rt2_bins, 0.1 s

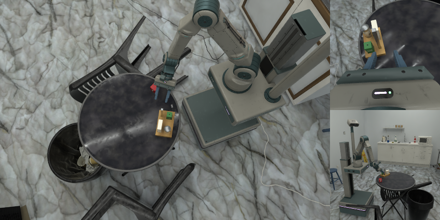R 486 -56 817, 45 57 -68, 79 -62 0, 49. Base. Camera 647 394 2058, -12 -29 -95, -93 36 1

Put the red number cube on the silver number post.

0 125 111 123 128 129 114 108 128 128 128
